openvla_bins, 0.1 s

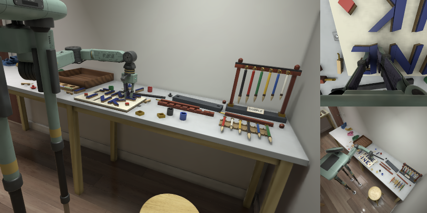R -199 -68 1266, -8 93 36, -93 -20 32, 17. Base. Camera 1243, 8 -93 -36

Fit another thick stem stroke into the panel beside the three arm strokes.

128 128 128 128 129 128 58 128 128 128
